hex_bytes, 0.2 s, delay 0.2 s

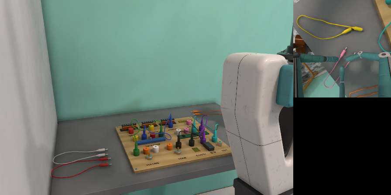R 469 484 1053, 0 100 -1, -73 1 69, 25, tips 0 -19 167, 16 9 168, -17 10 167. Base. Camera 516, 0 31 95, 100 1 0

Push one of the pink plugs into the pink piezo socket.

8458058A1800800800DBA800800800800800800800800800800800800
